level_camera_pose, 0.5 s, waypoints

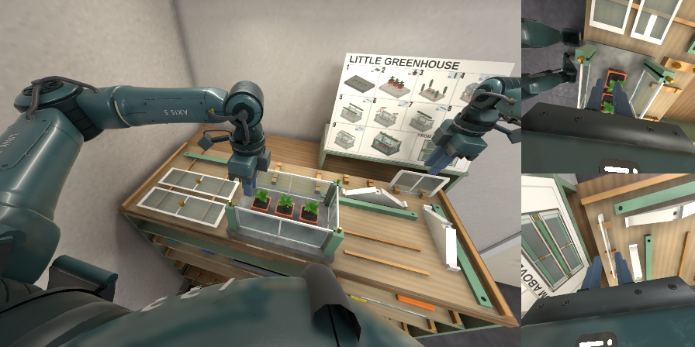R 496 353 392, 1 100 3, -28 3 -96, 24. L -26 339 299, 0 100 0, 28 0 96, 18. Base. Camera 491, 0 70 72, 100 0 0
R624588348501600503472503404024 L494585325500600500528500596018 B500500500

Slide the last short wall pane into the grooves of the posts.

R624588348501600504472504404024 L459586360500600500528500596018
